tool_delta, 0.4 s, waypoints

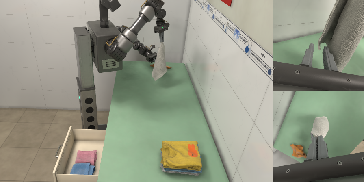R 220 642 1788, 15 99 -8, -71 6 -70, 2. L 234 865 1850, 71 25 -66, -68 0 -73, 23. Base. Camera 1838, 2 53 85, 100 -3 0

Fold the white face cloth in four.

R501500499500500500498 L499501521500500500500 B500500500
